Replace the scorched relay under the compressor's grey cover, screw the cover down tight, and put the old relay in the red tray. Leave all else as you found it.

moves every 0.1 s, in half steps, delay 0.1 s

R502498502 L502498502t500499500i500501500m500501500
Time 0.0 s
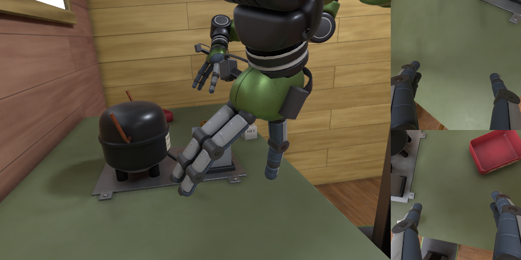C519 R510545492456588480468505594126t500425646i512574647m488574647e615503513 L514545330463592510581527552126t500575645i512426647m488426647e592478363

R514500500 L506498513497506508500t500491500i500509500m500509500
R533500498502500500500 L512496528496516518500t500488500i500512500m500512500
R563506495 L523498556489534533500t500489500i500511500m500511500
R594512491504500499500 L532494579481550550500t500489500i500511500m500511500
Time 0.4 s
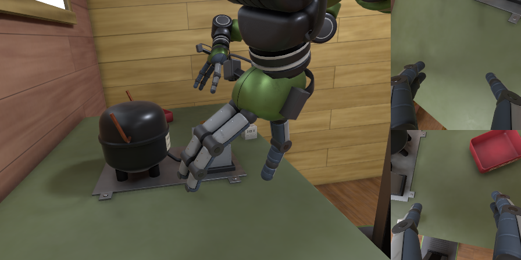C519 R512545492456588480468505594126t500425646i512574647m488574647e616504513 L515545332459591511582531548111t500565646i512436647m488436647e594480365

R618518490506500497500 L539494598476566559500t500489500i500511500m500511500
R633522490509500495500 L544492609471580565500t500489500i500511500m500511500
R643526491509500493500 L541492613468590560500t500489500i500511500m500511500
R646530492508500489500 L539496612464596556500t500489500i500511500m500511500
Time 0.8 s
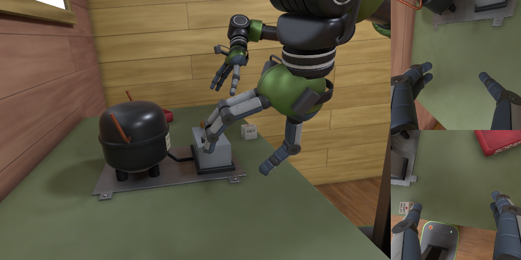C519 R529548490457589483468502595126t500425646i512574647m488574647e631506511 L519544347439577518579560514085t500552646i512449647m488449647e611495377

R650532492508500487500 L536496608461600549500t500489500i500511500m500511500
R654532495508500483500 L536498606460602543500t500489500i500512500m500512500
R658530497509500481500 L535496602459604537500t500489500i500511500m500511500
R663530500509500479500 L533496601457604532500t500490498i500507499m500507499
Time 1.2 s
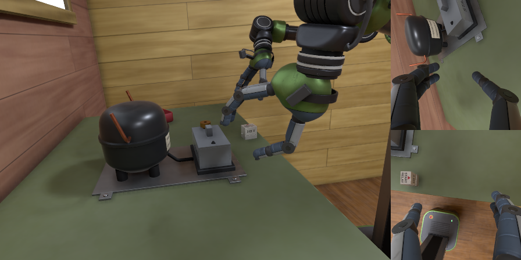C519 R552553489464592488468500595126t500425646i512574647m488574647e651506511 L524543364435566538555575463058t500538646i512463647m488463647e626503388

R667530501507498479500 L531496599455604530500t500497500i500503500m500503500
R671530505507498477500 L531496599454604528500t500491498i500507499m500507499
R675530508508500473500 L529496597450604525500t500481495i500515497m500515497
R676528510510500471500 L527496595448604525500t500501500i500500501m500500501
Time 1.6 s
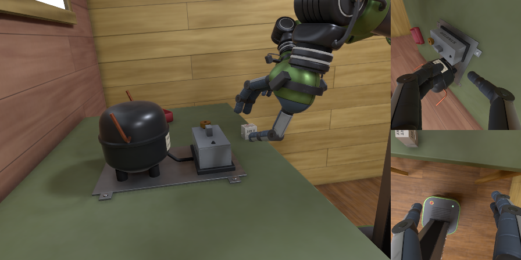C519 R578558489474596491467500594126t500425646i512574647m488574647e670501511 L529543379450568554512567427040t500528644i512471646m488471646e633505394

R680526513510500469500 L527496595448604523500t500508502i500495501m500495501
R682524515510498469500 L527494595447602521500
R666518515510498471500 L527494595447602519500
R640514513507498475500 L527494597445602519500
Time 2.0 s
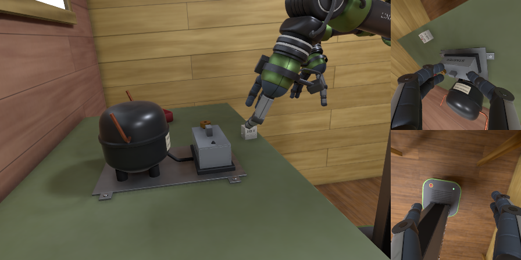C519 R606562491490599497467500594126t500425646i512574647m488574647e688493512 L533543394473579555461543419044t500531645i512470647m488470647e638506398

R595508511506500483500 L527494597445602517500
R555504508504500488500 L529496599445602515500
L529494601446602513500
L528496605444604509500
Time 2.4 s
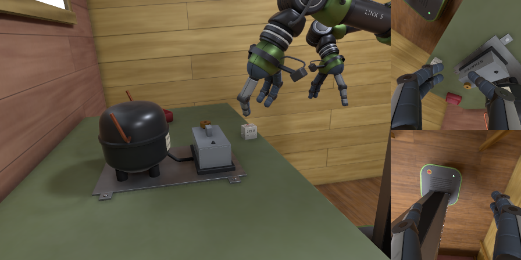C519 R621563493499600500467500594126t500425646i512574647m488574647e698486513 L538542409491592539420517443045t500532645i512469647m488469647e641506400

L528496605447600505500
L529496601449596501500
L525496586458580500500
L521496567468562500500
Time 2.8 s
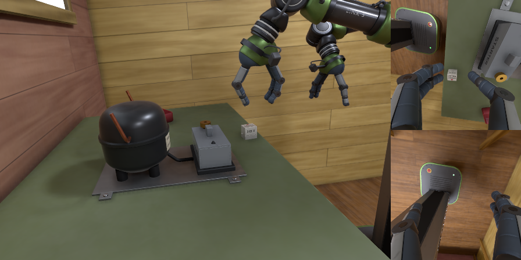C519 R621563493500600500467500594126t500425646i512574647m488574647e699486513 L542542424503599512401505489045t500532645i512469647m488469647e641506402

L514498542480540499500
L509498523490522499500
L505500509496510499500
hold
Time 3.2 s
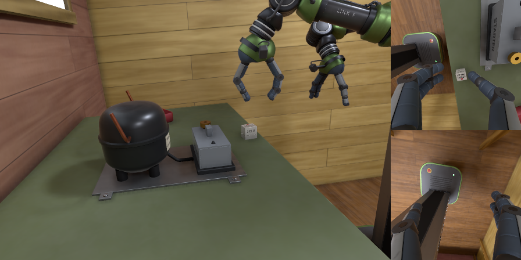C519 R621563493500600500467500594126t500425646i512574647m488574647e699486513 L545542431505600500401505511045t500532645i512469647m488469647e639506404

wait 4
L502498500
hold
hold
hold
B504499501
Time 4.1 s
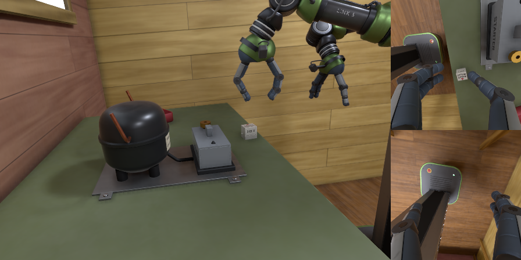C519 R621563493500600500467500594126t500425646i512574647m488574647e699486513 L545542431505600499401505511045t500532645i512469647m488469647e639506404

B514498502
B528496503
B542495505
B551493507
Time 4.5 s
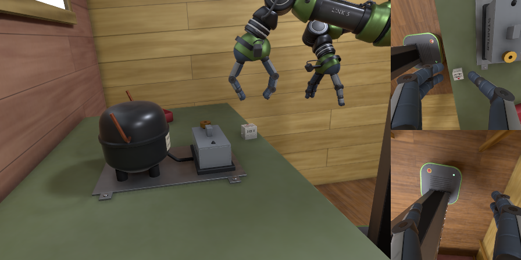C519 R615563493499600500466500594126t500425646i512574647m488574647e693486514 L539541430504600499401504511045t500532645i512469647m488469647e634506404

B556492507
B556492507
B552493507
B542495506
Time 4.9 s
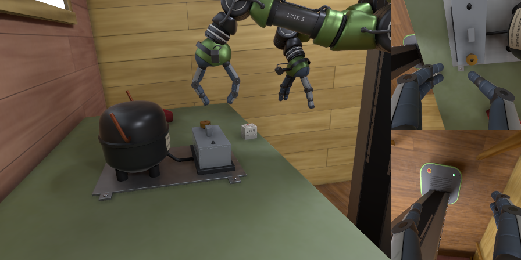C519 R589564494500600500464500593126t500425646i512574647m488574647e670486516 L514542429505600500401505509045t500532645i512469647m488469647e613506405

B530496504
B516498502
hold
hold
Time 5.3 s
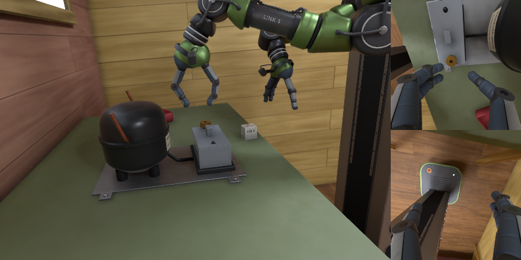C519 R578563493500600500463500593126t500425646i512574647m488574647e656485516 L504542428505600500400505508045t500532645i512469647m488469647e600506405

hold
hold
hold
hold
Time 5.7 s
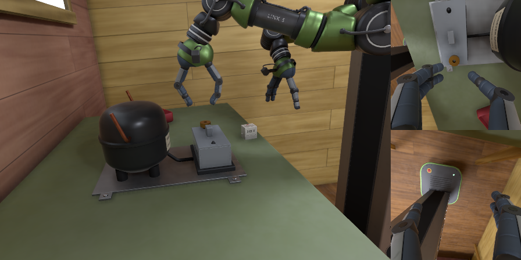C519 R580563493500600500463500593126t500425646i512574647m488574647e656486516 L506541428505600500400505508045t500532645i512469647m488469647e600506405

hold
hold
hold
L504500499
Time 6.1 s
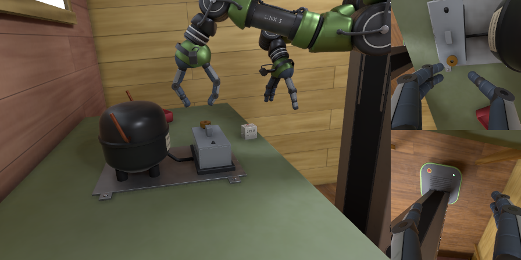C519 R579563493500600500463500593126t500425646i512574647m488574647e655486516 L504542428505600500400505508045t500532645i512469647m488469647e600506405

L506510499
L510518497
L510520497
L508514497
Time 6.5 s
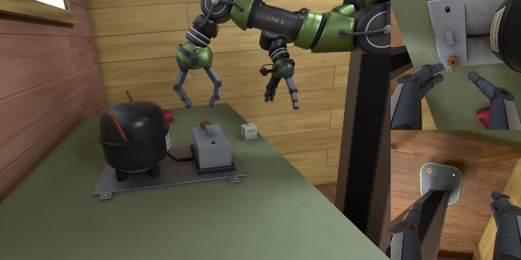C519 R579563493500600500463500593126t500425646i512574647m488574647e656486516 L505543428505600500400505508045t500532645i512469647m488469647e601506404

hold
hold
hold
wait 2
L505520497t500497500i500502500m500502500
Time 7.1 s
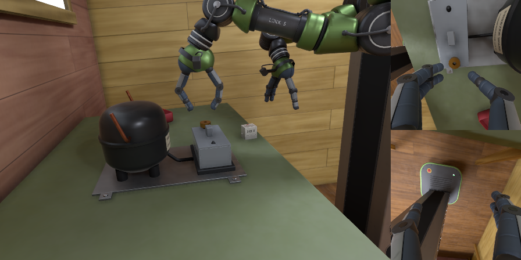C519 R579563493500600500463500593126t500425646i512574647m488574647e656486516 L506545428505600500400505508045t500532645i512469647m488469647e602506404

L507540493t500487497i500510498m500510498
L509556493t500495499i500504499m500504499
L507558493t500502500i500500501m500500501
L505552497i500497501m500497501
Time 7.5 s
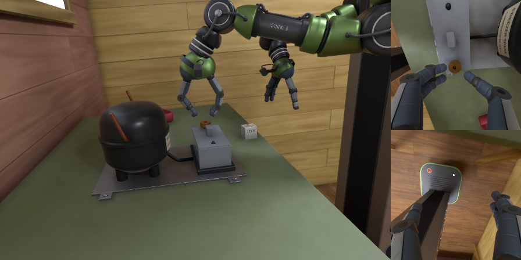C519 R579563493500600500463500593126t500425646i512574647m488574647e656486516 L507550427505600500400505508032t500524644i512475646m488475646e603506404

L502542498
L502528498t500501501
L502516500
hold
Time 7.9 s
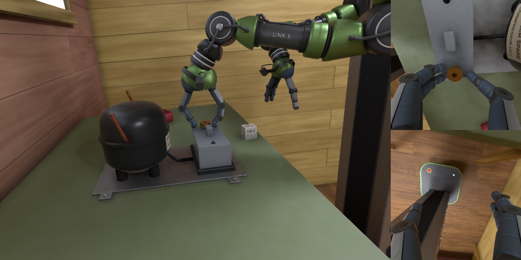C519 R579563493500600500463500593126t500425646i512574647m488574647e656486516 L507557426505600500400505508040t500529645i512472647m488472647e605506403

L502506500
hold
Lt500501500
hold
Lt500502501
Lt500502501
hold
Lt500503501
hold
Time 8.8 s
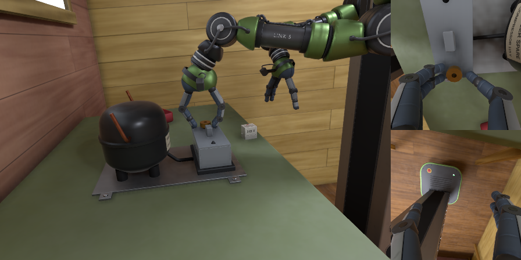C519 R579563493500600500463500593126t500425646i512574647m488574647e656486516 L507557427504600500400504508039t500528645i512472647m488472647e605506403

L502504498t500497501i500504500m500504500
L502500498t500496500i500505500m500505500
L502496498t500495500i500505500m500505500
Lt500495500i500505500m500505500
Lt500495500i500505500m500505500
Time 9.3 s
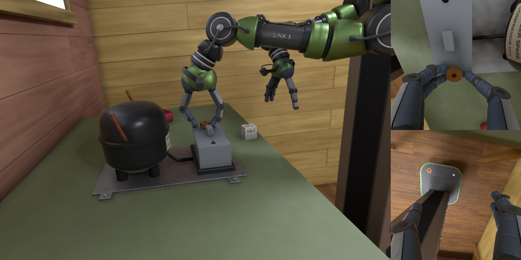C519 R579563493500600500463500593126t500425646i512574647m488574647e656486516 L507557426505600500400505508030t500524645i512477647m488477647e605506403

Lt500495500i500505500m500505500
Lt500495500i500505500m500505500
Lt500498500i500500499m500505500
L500498500500496500500t500494498i500505498m500505498
L500498500500478500500t500482492i500515494m500513494
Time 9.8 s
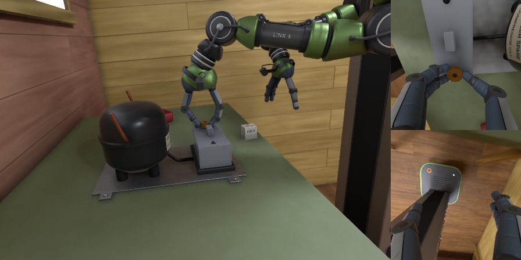C519 R579563493500600500463500593126t500425646i512574647m488574647e656486516 L507556426505600500400505508022t500520646i512480647m488481647e605506403

L500498500500452500500t500478489i500519493m500517493
L502498498500416500500t500479490
L502498498500382500500
L502496498500360500500t500480491
